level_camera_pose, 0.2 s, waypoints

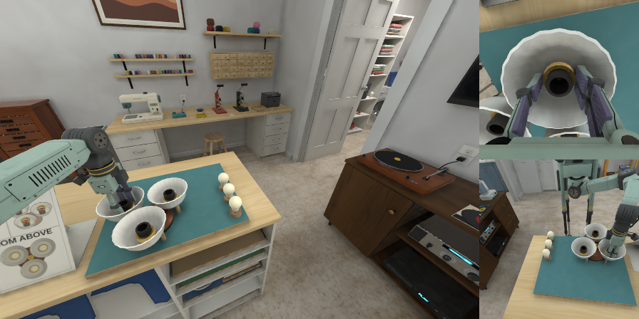R -402 430 383, 0 100 0, -21 0 98, 51. Base. Camera 528, 0 54 84, 100 0 0
R399608346500600500479500598051 B500500500

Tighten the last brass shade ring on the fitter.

R400608346500600501480499598044 B500499500
